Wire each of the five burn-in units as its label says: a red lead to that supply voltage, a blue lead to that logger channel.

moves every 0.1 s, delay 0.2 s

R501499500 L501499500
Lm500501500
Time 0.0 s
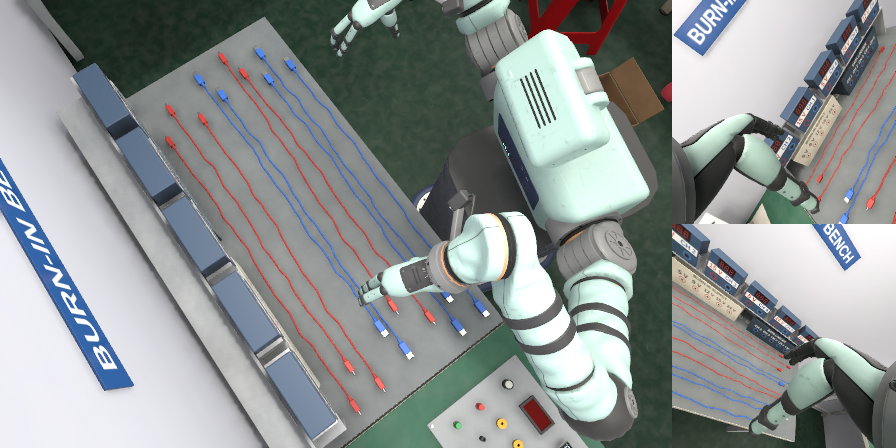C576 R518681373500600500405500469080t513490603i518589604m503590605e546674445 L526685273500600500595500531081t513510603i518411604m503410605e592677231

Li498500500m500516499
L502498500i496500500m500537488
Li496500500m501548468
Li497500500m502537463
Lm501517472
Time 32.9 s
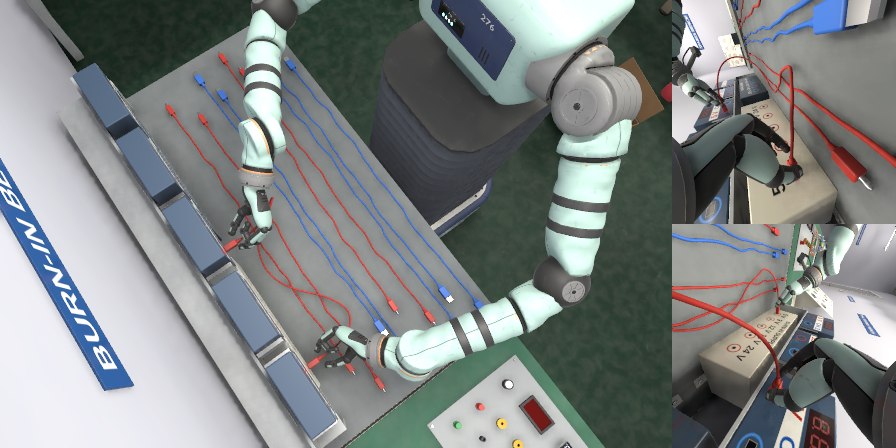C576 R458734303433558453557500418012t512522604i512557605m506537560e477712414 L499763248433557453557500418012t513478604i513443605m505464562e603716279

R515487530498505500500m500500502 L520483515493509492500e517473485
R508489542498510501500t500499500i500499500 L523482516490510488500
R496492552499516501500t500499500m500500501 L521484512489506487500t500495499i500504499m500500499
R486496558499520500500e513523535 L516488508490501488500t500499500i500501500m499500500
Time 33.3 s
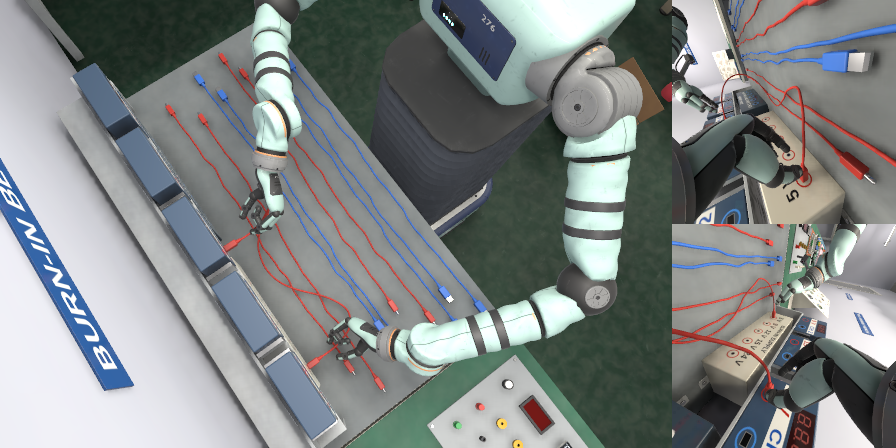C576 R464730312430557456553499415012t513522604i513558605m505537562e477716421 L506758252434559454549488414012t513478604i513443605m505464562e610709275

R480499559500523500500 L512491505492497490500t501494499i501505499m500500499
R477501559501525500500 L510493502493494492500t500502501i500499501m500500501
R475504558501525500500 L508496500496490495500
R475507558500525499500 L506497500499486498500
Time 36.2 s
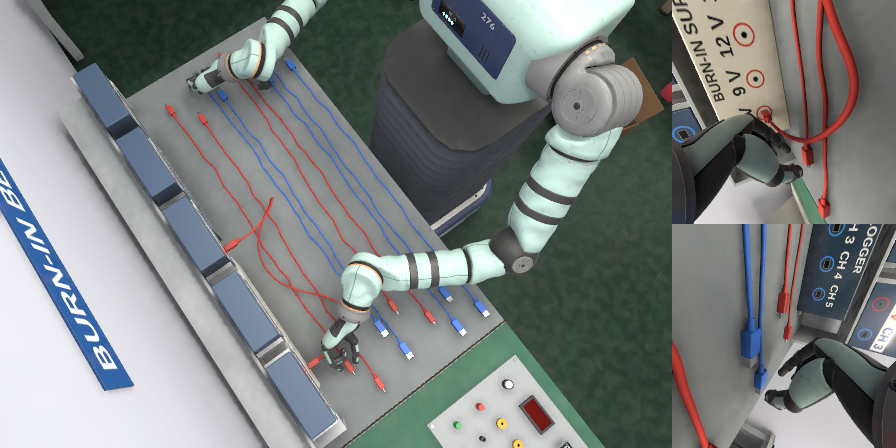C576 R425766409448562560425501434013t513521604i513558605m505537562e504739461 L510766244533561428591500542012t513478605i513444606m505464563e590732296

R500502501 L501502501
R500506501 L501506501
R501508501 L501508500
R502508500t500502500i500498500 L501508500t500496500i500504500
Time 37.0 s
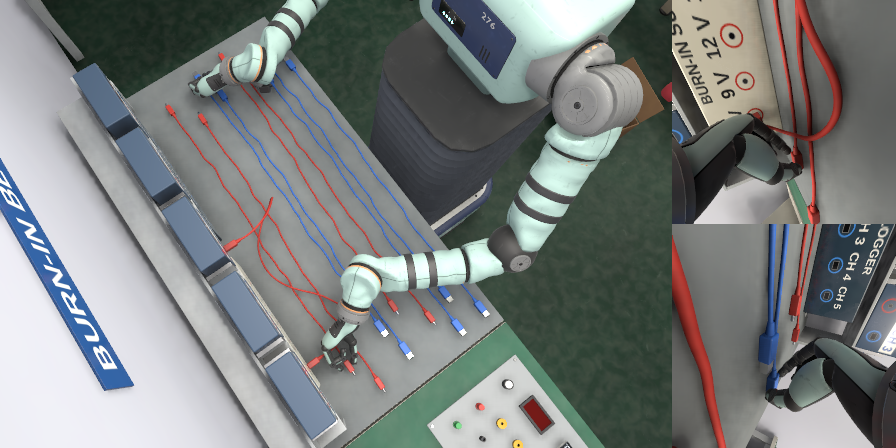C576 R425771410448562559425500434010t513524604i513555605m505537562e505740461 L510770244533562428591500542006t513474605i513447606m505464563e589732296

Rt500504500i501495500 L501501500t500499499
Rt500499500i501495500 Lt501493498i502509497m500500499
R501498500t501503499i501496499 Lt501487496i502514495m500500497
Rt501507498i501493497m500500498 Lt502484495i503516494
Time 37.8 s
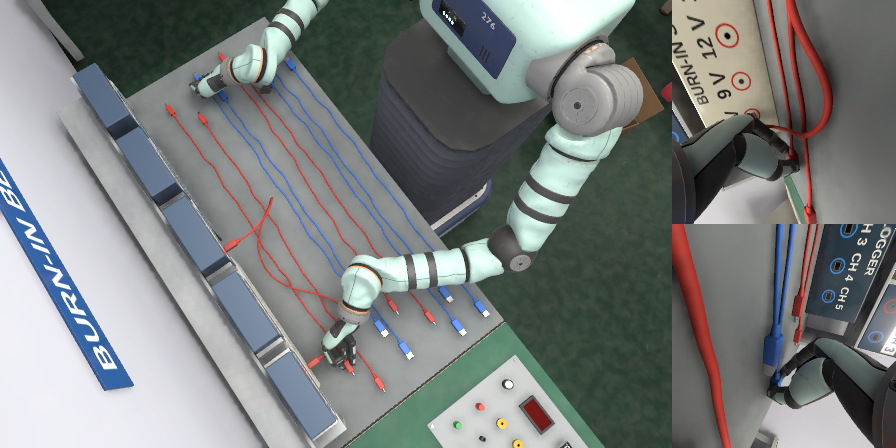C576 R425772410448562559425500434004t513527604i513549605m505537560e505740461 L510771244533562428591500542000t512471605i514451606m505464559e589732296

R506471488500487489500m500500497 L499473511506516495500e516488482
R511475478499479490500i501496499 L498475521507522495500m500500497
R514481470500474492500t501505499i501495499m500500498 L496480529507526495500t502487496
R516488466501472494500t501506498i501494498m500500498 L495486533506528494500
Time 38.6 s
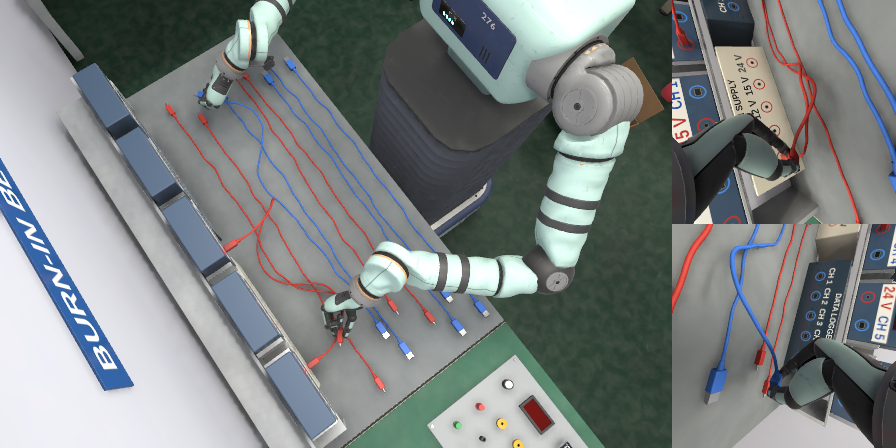C576 R432758390438573528474515405004t513527604i513550605m505537555e494731466 L506757261500570429597483483001t512471605i513452606m505463554e601724285

R518498458499471499500 L486495534504523495500
R519499456498472500500 L482496534503523496500
R520500453497472500500 L477498534503523498500
R520502450496473500500 L473500533503523500500
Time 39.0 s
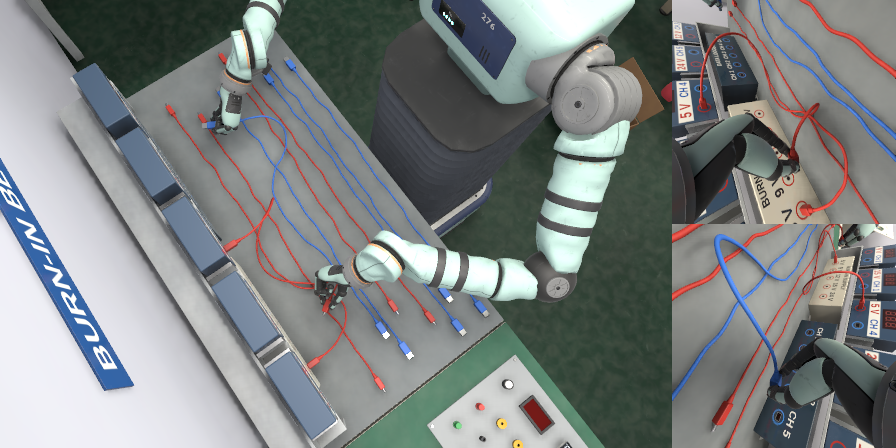C576 R440757371433574500517515403004t513527604i513550605m505538553e486725463 L499756276481575436583478450002t512471605i513452606m505462553e599718281

R519504448495474500500e488496466 L469502532502522502500
R517504447494476500500e491498462 L467504529502521505500
R510506451491482501500e496500464 L466507523503518511500
R503507457488489502500 L467508514504515517500
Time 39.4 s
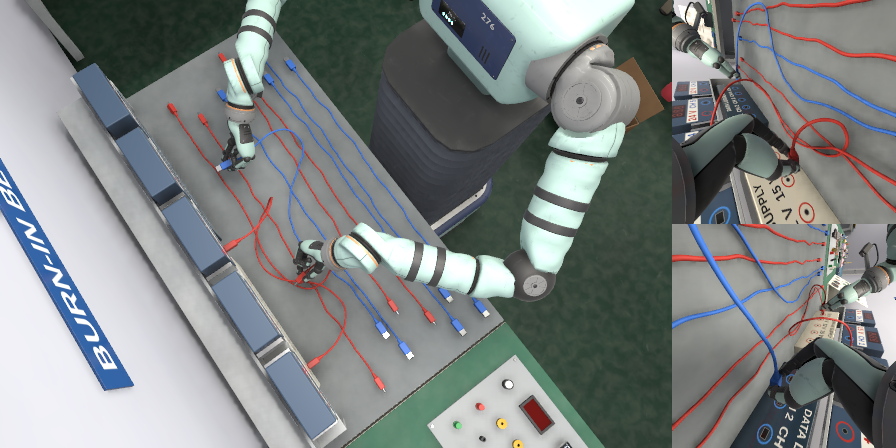C576 R448759348439573470553510416004t513527604i513550605m505538553e480722451 L486757291461576448562480424002t512471605i513452606m505462553e589716281

R495506467489496502500 L471508503504509517500
R488505476492500502500 L477507495503503514500
R488504484495501501500 L483504493501500509500
R491502490 L489502494500500505500
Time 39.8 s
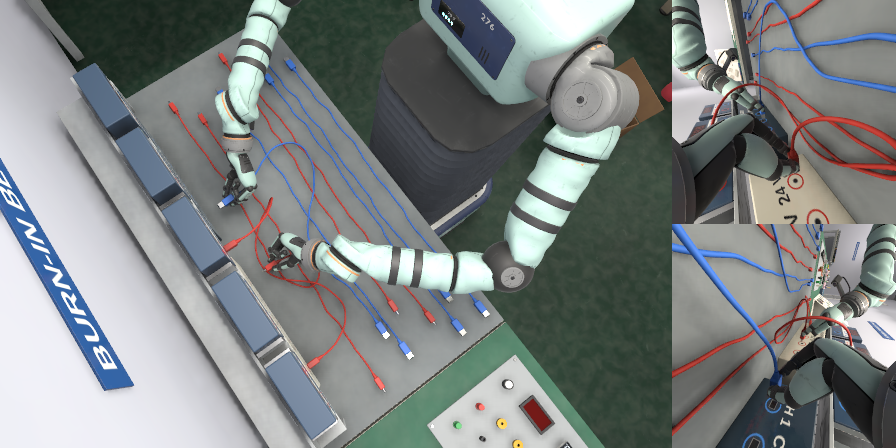C576 R448761331443567453564501423004t513527604i513550605m505538553e480723438 L473760296439569461550494413002t511471605i513452606m505462553e581719286

R496500495499501500500t502507498i501494498 L495500498
Rt501504499i500497499
Rm500499502
Rm500499503
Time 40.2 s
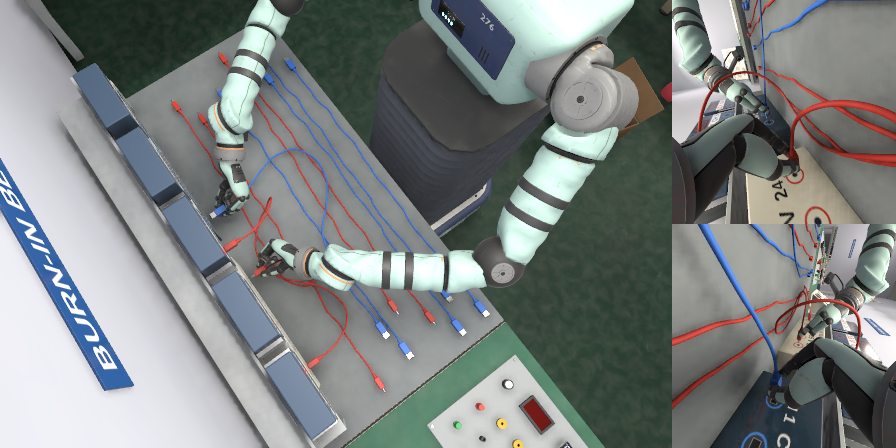C576 R444763326442564451563497422004t513527604i513550605m505538553e480723432 L467762293433564462549500413002t511471605i513452606m505462553e578719288

hold
Rt501503499m500500502
hold
L501498502
hold
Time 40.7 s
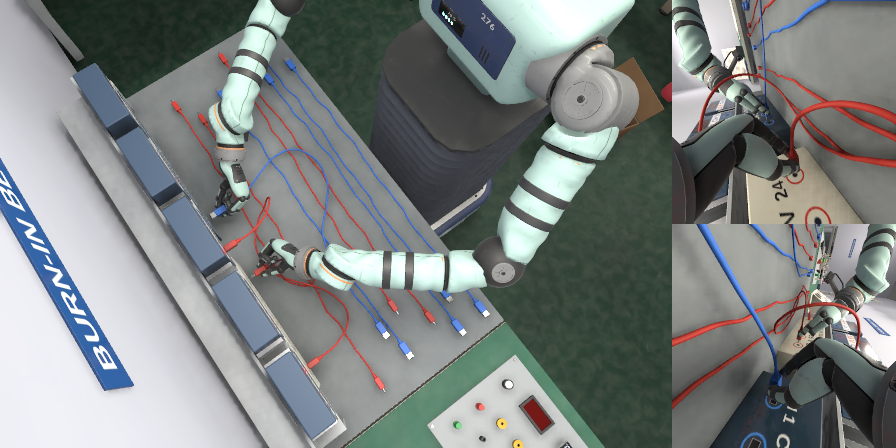C576 R444763326442564451563497422004t513527604i513551606m505537556e480723432 L467762293433564462549500413002t511471605i513452606m505462553e578719288

hold
hold
R499498499503499501500 L500499500499498502500
R498498498506498501500 L499499500498496504500
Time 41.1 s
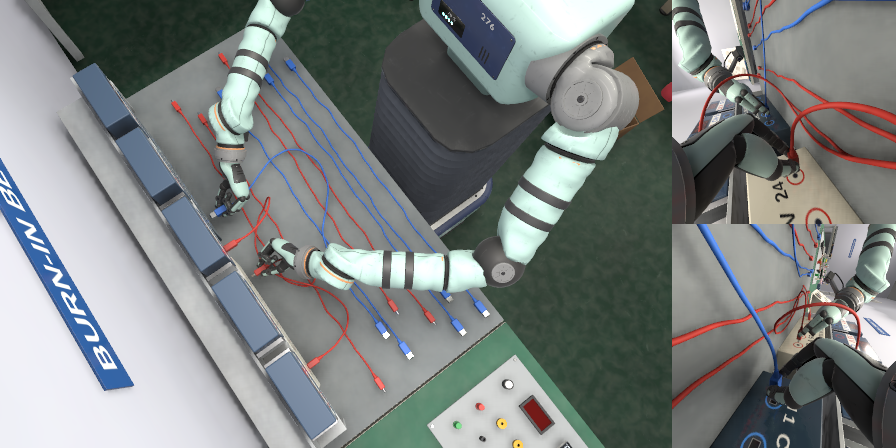C576 R444763326442564451563498422005t514526604i513551605m505537556e480723432 L467762293433564462549500413002t511471605i513452606m505462553e578719288

R498498499505498500500 L499498500498497504500
R499498499 L499498500
R499498499 L499499499
R498498499 L498498499
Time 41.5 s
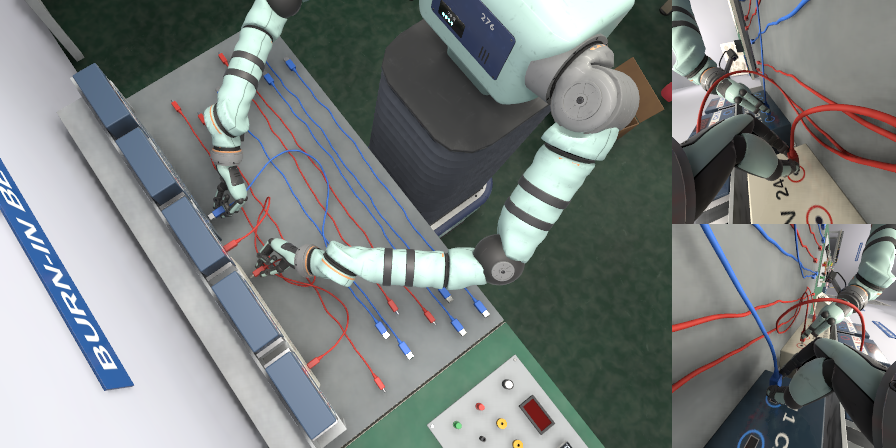C576 R443763325442567453565502424005t514526604i513551605m505537556e478720429 L466762293432560458553500415002t511471605i513452606m505462553e579721289

R497498499 L497498499
R497498498t499504499m500500501 L497498498
hold
hold
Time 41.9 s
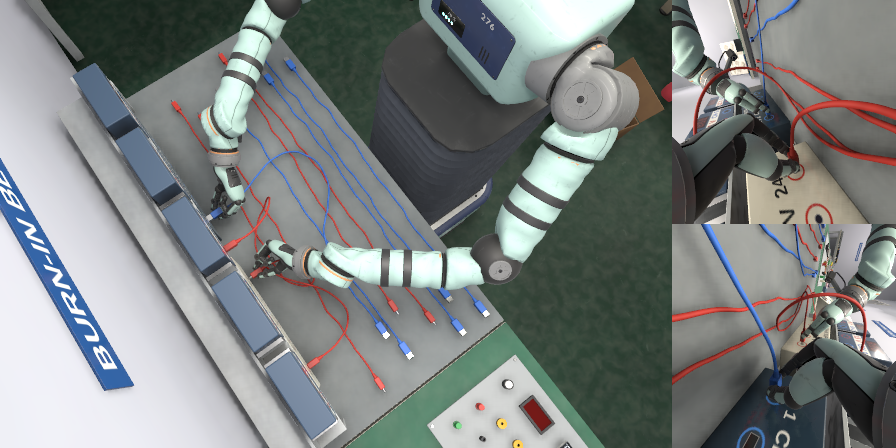C576 R442763324442567453565502424005t514526604i513551605m505537556e478720428 L465762292432560458553500415002t512471605i513452606m505462553e577721290

Rt499504499i501496498
Rt499505499i501495498m500500499
Rt499509498i501492497 Lt503484495i503515495
R499499499t500516495i502485495 L499499499t504475490i505525489m500500501
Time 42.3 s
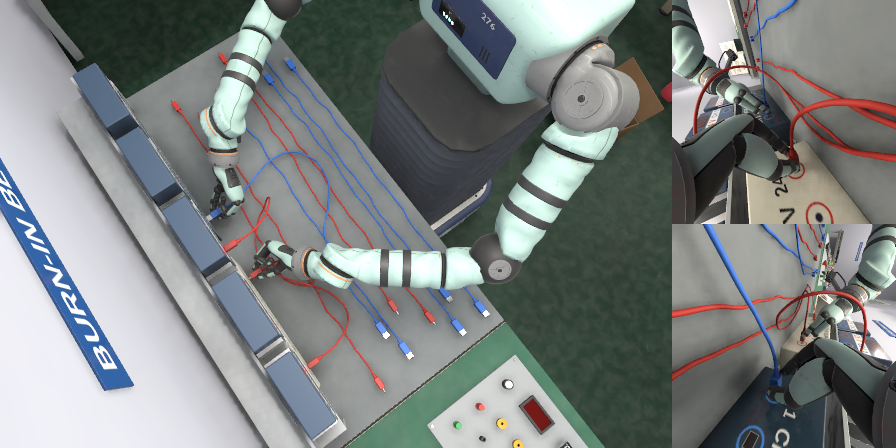C576 R441763324442567453565502424004t514526604i513550605m505537557e478720427 L464762292432560458553500415002t512471605i513452606m505462553e577720289

R498499498t501524490i504477490m500500498 L498499498t506466483i507533481
R497499498t502527488i505474487m500500498 L497499498t505466482i506534480m500499500
R495499497t502529486i506472484m500500498 L497500497i507533480m500500499
R493500496m500500498 L496500496
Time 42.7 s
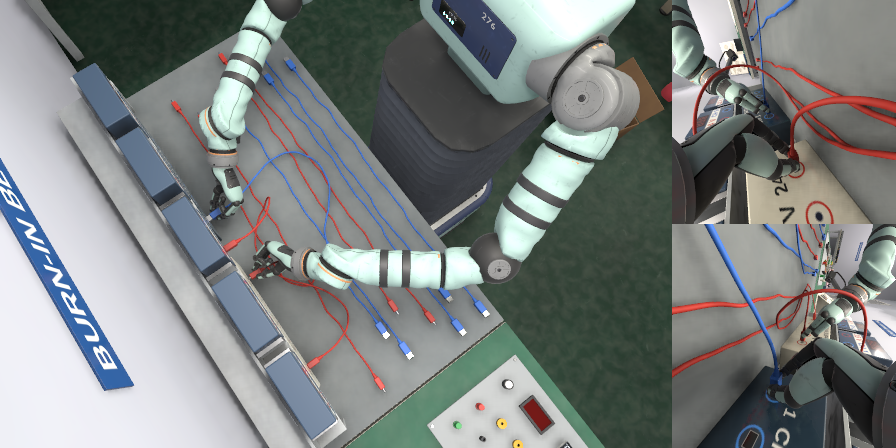C576 R441763324442567453565502424002t514528604i513549605m505537556e478719427 L464762292432560458553500415000t512470605i514453606m505462554e576720289

R493500496m500501498 L495500495
R493500496 L494500495
R492500496 L494500494
R491500496 L495501495
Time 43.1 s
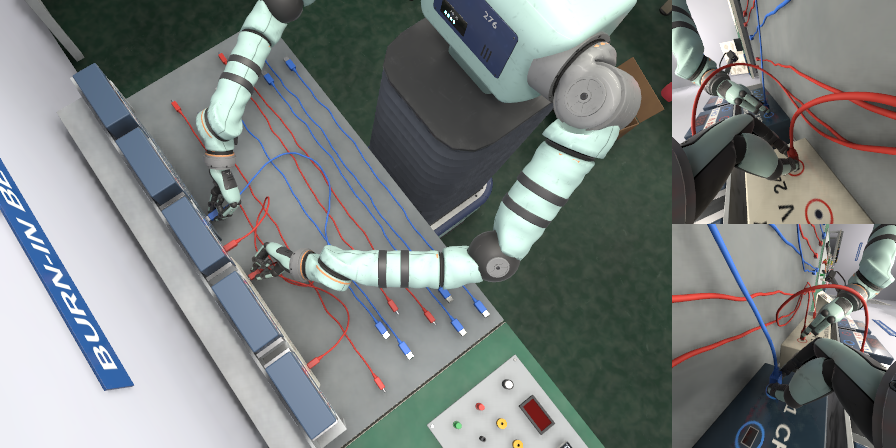C576 R439762323443567453565502424002t515529604i514549605m505538553e478719425 L463762291432560458553500415000t512470605i514452606m505462553e575720290

R492501496 L495501495
hold
R494501498500501500500
hold
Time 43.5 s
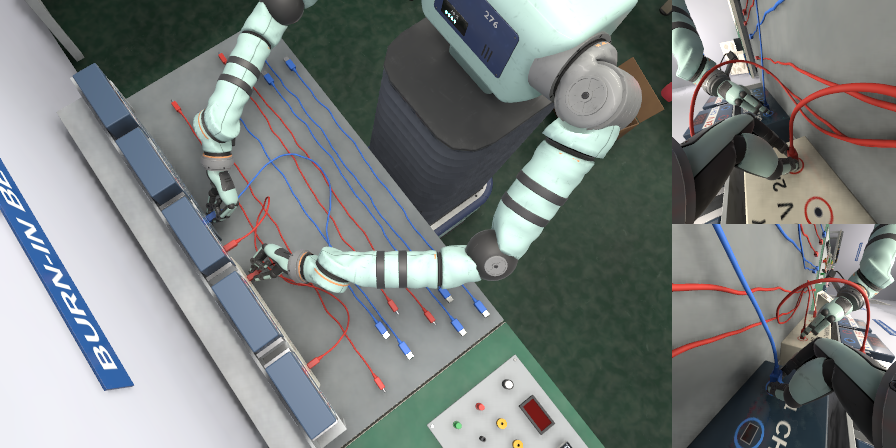C576 R438762322443567453565502424002t516529603i513550605m505538553e478718423 L463762290432560458552500415000t513469605i513452607m505462553e574719290

Rt500526487i506471484
Rt499520491i504477489 L496501496t503475489i505527487
R497501500t499507498i501492498 L499501498t501491497i502510497
R500501502t500499500i500501500 L502501500t500501500i500499500
Rt500498500 L502501501t500502500
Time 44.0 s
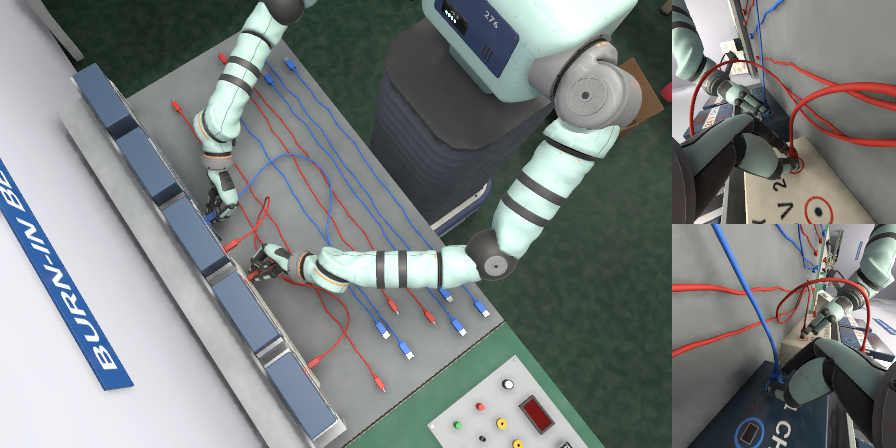C576 R438762322442567453565502424002t516530603i513550605m505538553e478718423 L463762290432560458552500415000t513469605i513451607m505462553e574719290

R500500502t500498500i500501499 L502500501t500502500i499499499
R503498502t500497500i500501499 L503498502t501502500i500499499
R505497504t500496500i500502499 L505496504t501505500i500495499m500500501
R512492510501499500500i500502500 L513491509500500499500t500508500i499492499m500500503
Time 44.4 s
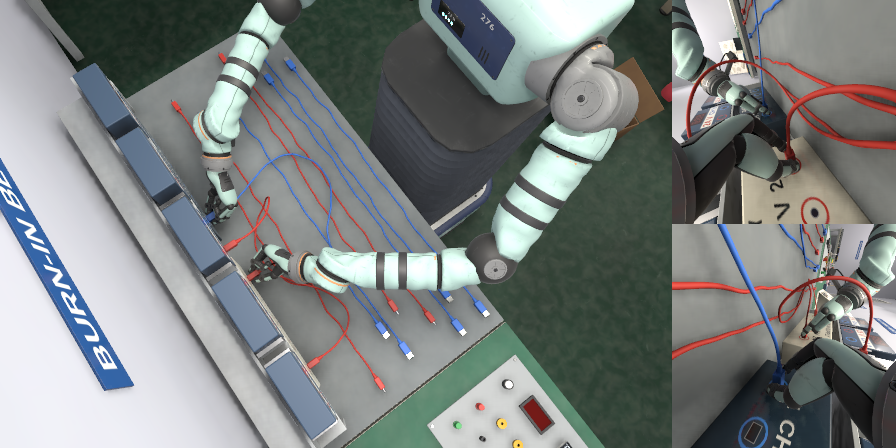C576 R438763322442567453564502424005t515528603i513553606m505538553e478719424 L463763290432560458553500415003t512471605i513449607m505462553e575720290

R520486517502498500500 L522487513499501496500t500506500i499494499m500501504
R521484529505501500500 L534484507499497493500i500498500m500501506
R517484540507507500500t500498500i500501500m500499502 L544484497499490490500t500500499i500501500m500500504
R509488545507514499500t499498501m500499505 L549487484499483491500i500502500m500499503
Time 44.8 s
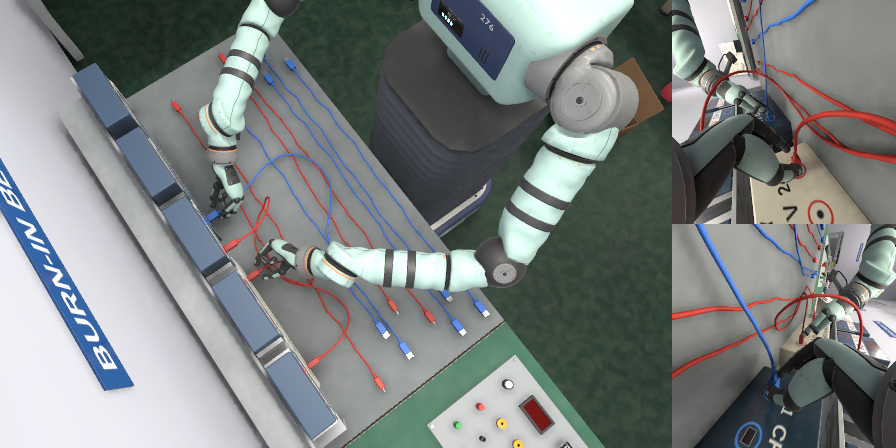C576 R443761326443568454565504424010t515524603i513556605m505538553e477719431 L468760293433561458552498415013t513477605i513442606m505463555e580720288

R501492546506521499500t498497501e509509534 L550492474500477493500m500500502e538513502
R496495545504524499500m500500505e515514529 L547495468501474495500m500500502
R494496545503526500500m500500505 L544497465501473497500t500500501
R494497545502527500500 L541498462500473498500m500500502
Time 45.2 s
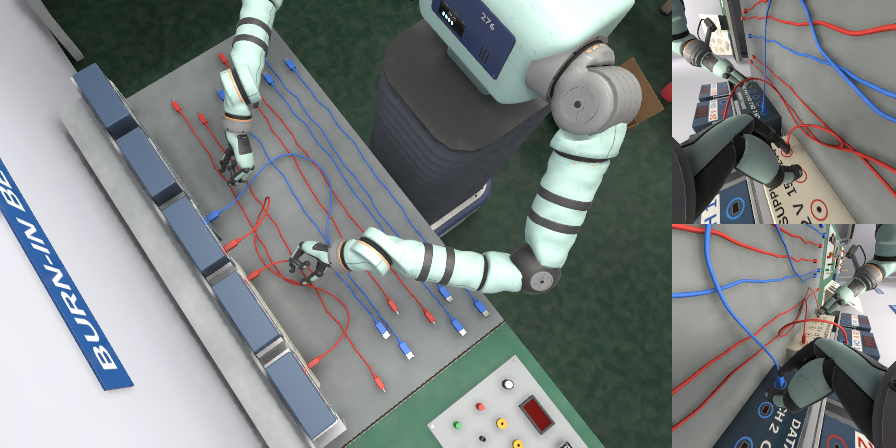C576 R447756346436572473550511414012t514522604i513557605m505537557e478720447 L489756287453568444570490429012t513477604i513443606m506463560e597724285

R494498545502528500500t499500500 L537499460500472499500
R493499545501529501500 L533499458500471500500
R493500545500531501500m500500501 L530501455499470501500
R493501545500532502500 L526502453498470501500
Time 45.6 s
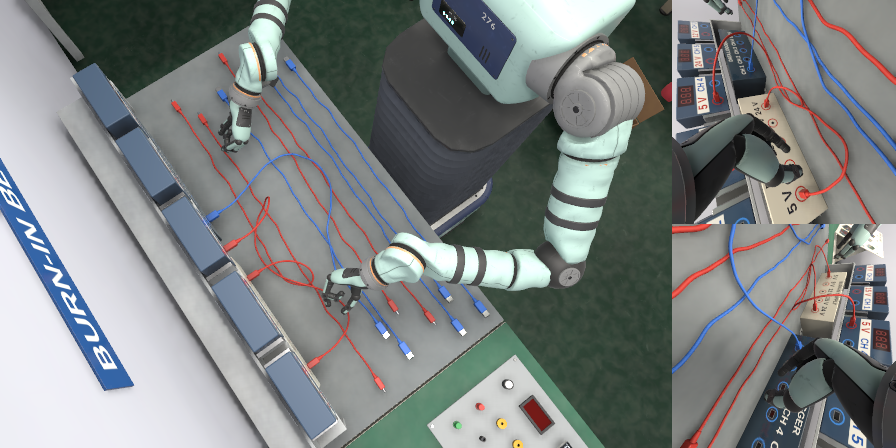C576 R444755366431573501513514402013t513521604i513557605m506537561e485726458 L507755270480570432592489462012t513478605i513443605m506463562e609728288

R493503544500532503500 L523503452498470501500
R494505539499531504500 L519505457497471502500
R495507534499529506500 L516507463496474502500
R496513527500526507500 L512513471495478502500
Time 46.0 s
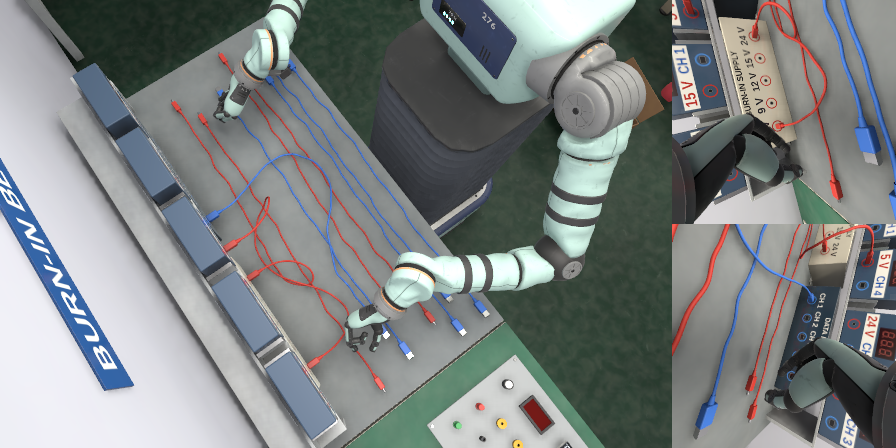C576 R441756386437571531468512406013t513521604i513557605m506537562e496733463 L520756249510569429599491505012t513477605i513443605m506463562e609731292

R498519518500522508500 L508518481494482502500
R499520509500518509500 L504518491493487502500
R501517503501514509500 L501515499493491502500
R501509500501507506500 L500508502
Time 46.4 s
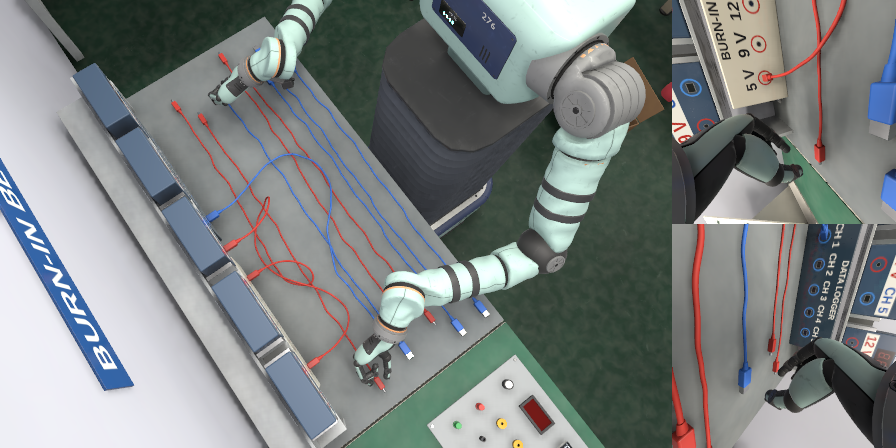C576 R439761398447567552434506425013t513521604i513557605m506537562e505740460 L526762236532565431592496539012t513477605i513443605m506463562e603735297

R501503500500502502500 L500502501
R501499501 L500499501499500500500
hold
hold
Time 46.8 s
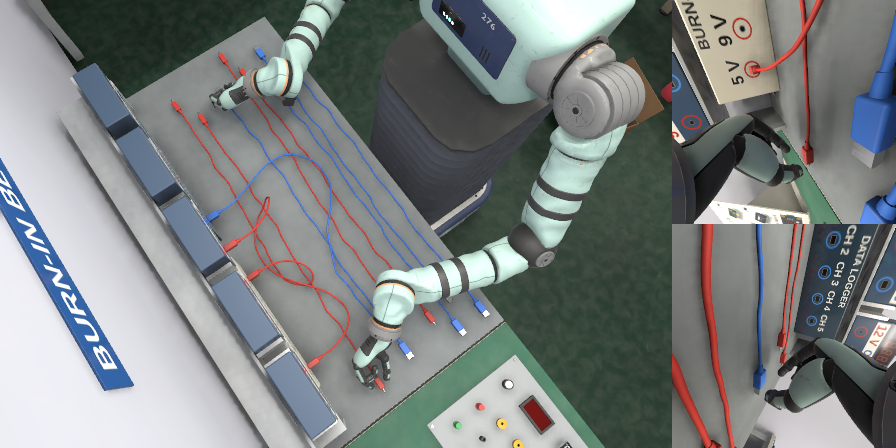C576 R439766399448562559425500434013t513521604i513557605m506537562e509743456 L526766236536562430589500546012t513477605i513443605m506463562e601737299

hold
hold
L501499500
hold
hold
L501498500
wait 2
R501503500 L500502501
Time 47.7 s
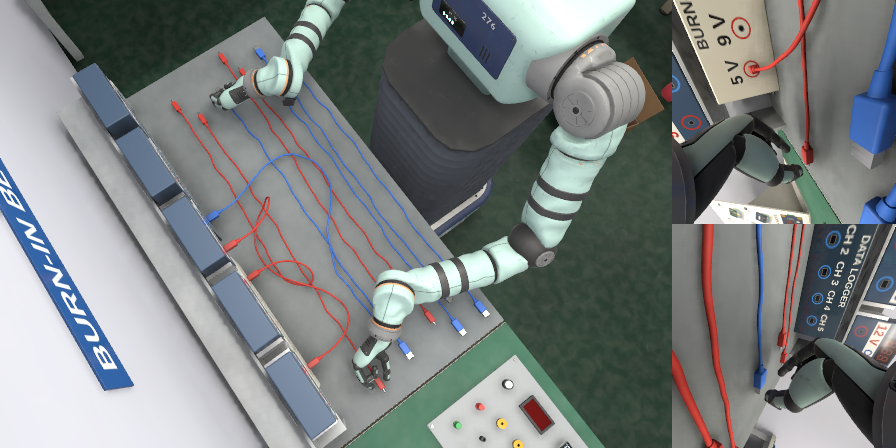C576 R439766399449562559425500434013t513521604i513557605m506537562e509743456 L526766236536561430589500546012t513477605i513443605m506463562e601737299

R501506500 L500506501
R501508501 L501508500
R501508501t500503500i500499500 L501508500t500496500i500503500
R501506501t500505500i500497500 L501506501t500494500i500506500
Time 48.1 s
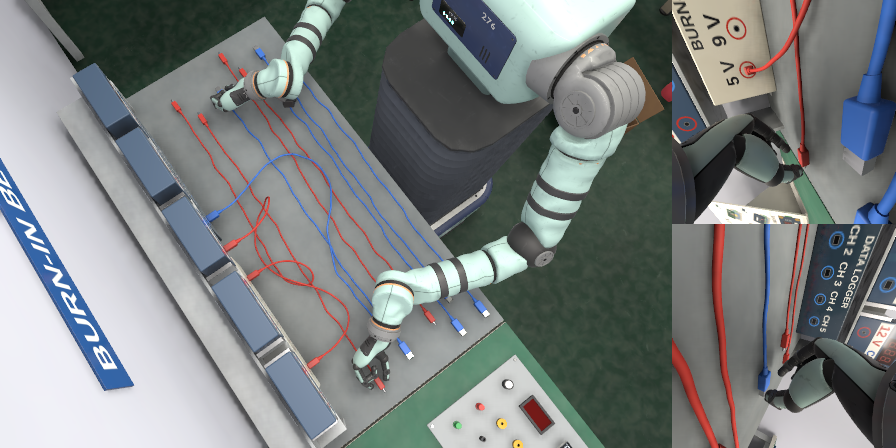C576 R439768399449562559425500434013t513521604i513557605m506537562e509743456 L526768235536561430589500546012t513477605i513443605m506463562e600737300

R501504501 L501503501t500494500
R501502501t500504500i500496500 L501502501t500494500i501506500
R500501500t500504500i500496500 Lt500494500i501506500
Rt500504500 Lt500498500i500503500
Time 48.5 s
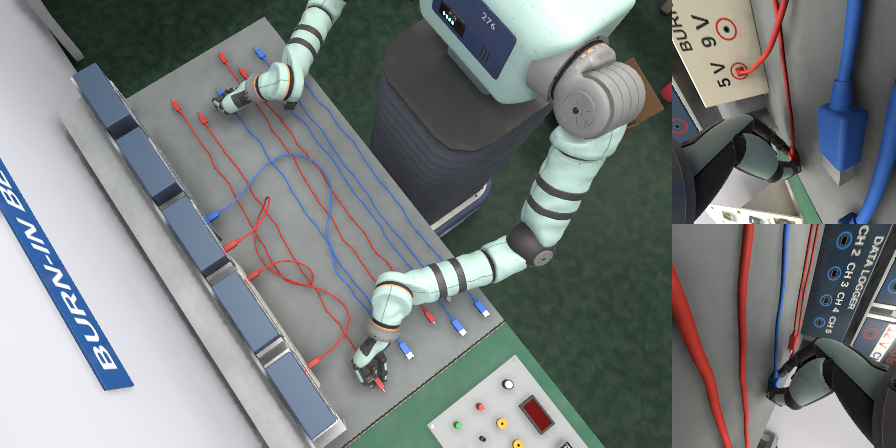C576 R439771399449562560425500434008t513525604i513555605m506537562e509743456 L526771235536561430589500546004t513472605i513448606m506463562e600737300

Rt499500500i500496500 L500499500t501495498i501505498
Rt500502499i500498499 Lt501491496i501509496m500500497
Rt501506498i501495498m500500499 Lt502488495i502511495
R501496501500499499500t501511497i501492497m500500497 L501496500501501500500i502510496
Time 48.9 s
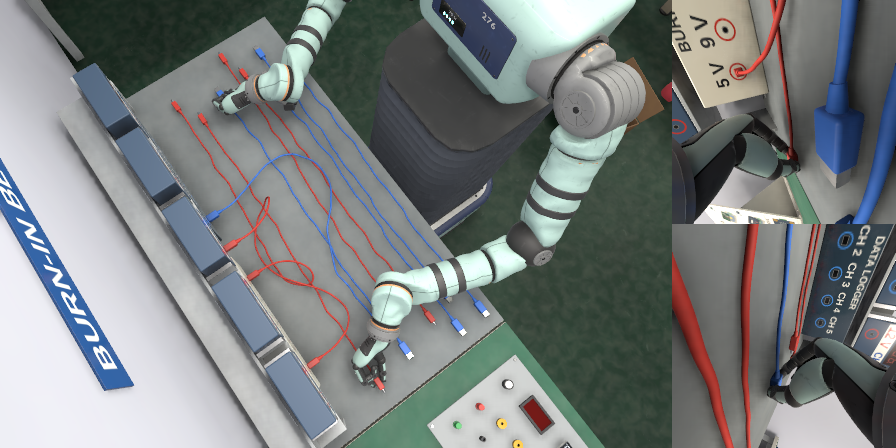C576 R439772399449562559425500434005t512527605i513552605m506537562e509743456 L526771235536561430589500546002t512471605i513450606m506463562e600737300

R501483501500494493500e491495508 L501484501505504500500t501489497m500500497
R500470500500487487500t501509497m500500497 L500471503509509499500t501490497i501509497
R499469496501477486500m500500497 L497470511510517498500m500500497
R498474491502470487500t501508498 L494476518509525497500m500500497
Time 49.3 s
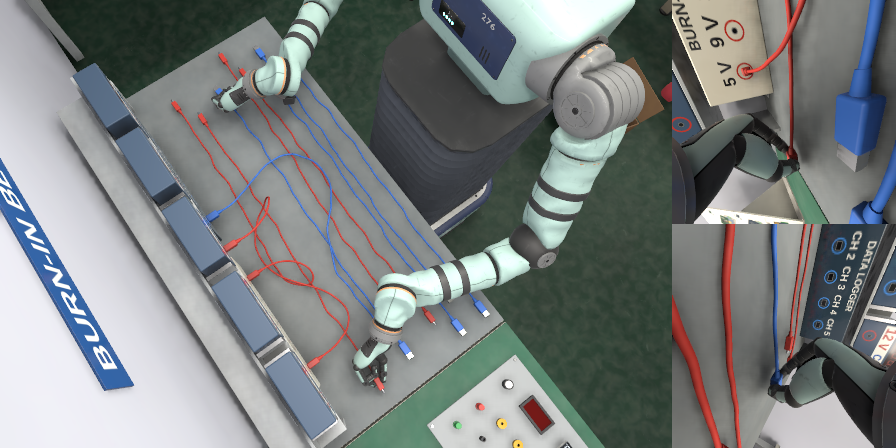C576 R439767399449566556429506430003t513528604i513551605m506537560e508742457 L526767236533565432591498542001t513470604i514451605m506463558e601737299

R497481487503466489500t501507498m500500497 L492483524507530497500
R496487486503465491500 L490488526506532497500
R495491486503466493500 L489492526504531497500m500500498
R495493485503467495500i501493498m500500498 L488494527503531497500
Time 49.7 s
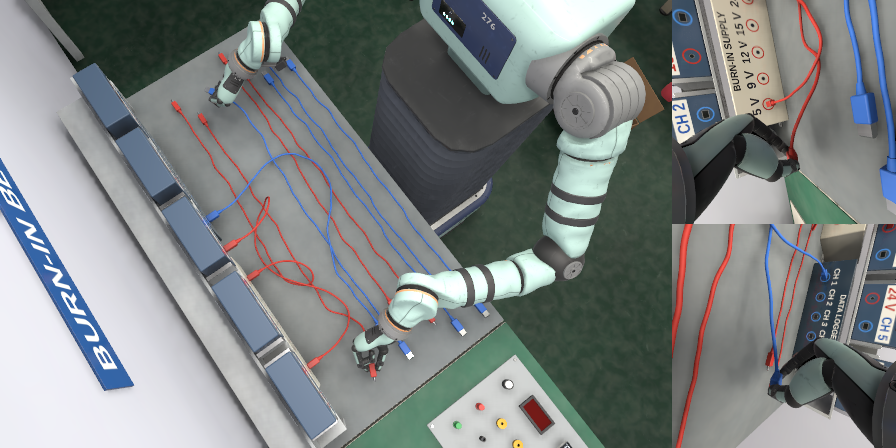C576 R438758393441573534469519407003t513528604i513551605m506537557e497733466 L522759244510572431599490504001t513470604i513450605m506463555e610731292

R495495484502468498500 L486496527503530498500
R494497483501469499500 L484497527502529499500m500499498
R494499482499471500500m500501498 L481498527501529500500
R493500481497472500500e487489491 L478500527500529501500
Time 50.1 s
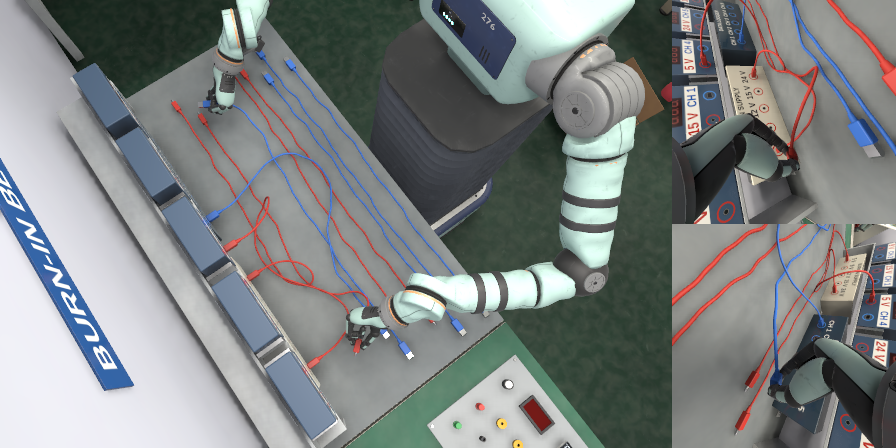C576 R435756385435576507518524405003t513528604i513552605m506537554e486720471 L515757256482574436591487460001t513470604i513450605m506463554e615722284

R492502480496474500500e490495486 L475502527500528503500
R491504478493476501500 L471503527500526504500
R488506476488482501500 L467505523500522508500
R485508475483489501500 L465508516501517512500
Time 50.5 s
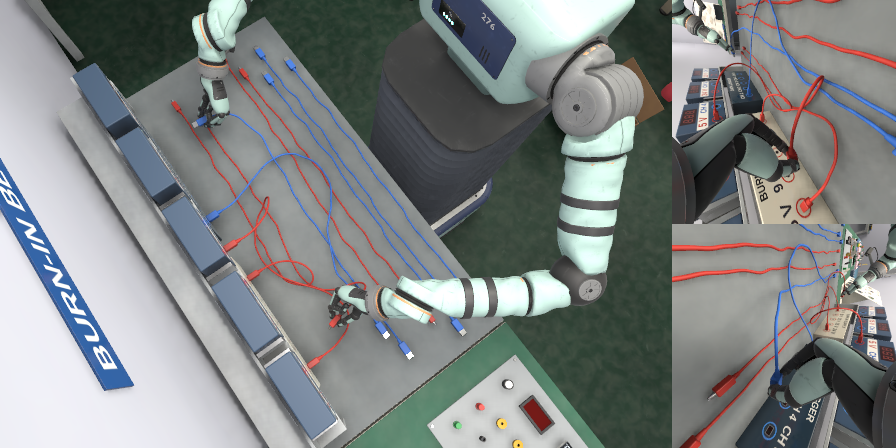C576 R432757376438575477554520418004t513528604i513552605m506538553e480715468 L504758268456573448567488426002t512470604i513450605m506462552e610716279

R482509477483497501500 L468508505501509511500
R480508480487503500500 L472506496501503509500
R484505484492504500500 L479504494500500506500
R490502490496503501500 L486502495500499503500
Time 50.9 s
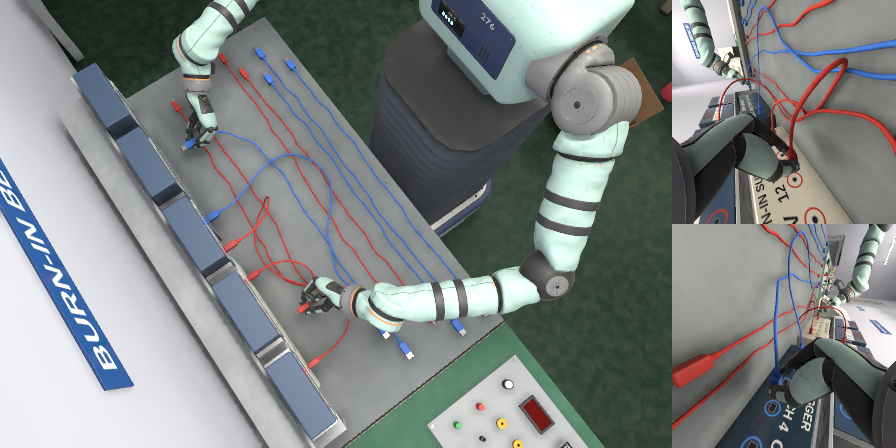C576 R424761364442567454564503423004t513528604i513552605m506538553e480721457 L488761273436566460551497414002t512470604i513450605m506462552e599720282

R496499495 L494500498
R500499499
hold
R501498501 L501498500
